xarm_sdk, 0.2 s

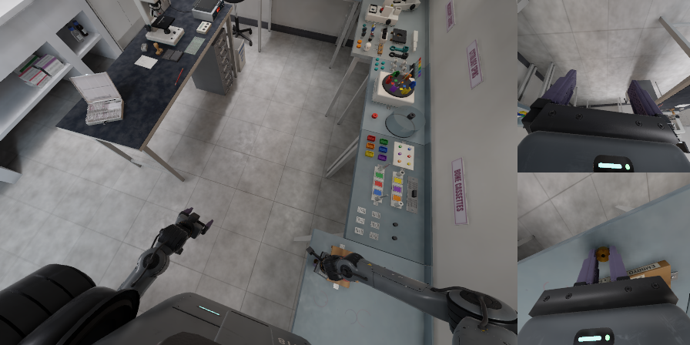R 218 -281 13, 0 0 -100, 98 -22 0, 23. L 230 291 183, 44 5 -90, 19 97 15, 94. Base. Camera 213 18 984, 34 11 -93, 32 -95 0
right.set_servo_cartesian([218.3, -280.6, 12.6, -179.9, -0.1, 77.5])
right.set_gripper_position(205)
left.set_servo_cartesian([230.3, 291.4, 183.5, 170.8, 24.7, 165.3])
left.set_gripper_position(850)
base.move(0.0, 0.0, 0.0)

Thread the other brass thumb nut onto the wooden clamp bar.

right.set_servo_cartesian([218.4, -280.2, 12.4, -179.9, -0.1, 77.5])
right.set_gripper_position(0)
left.set_servo_cartesian([230.3, 291.2, 183.4, 170.8, 24.7, 165.3])
base.move(-0.1, 0.0, 0.0)
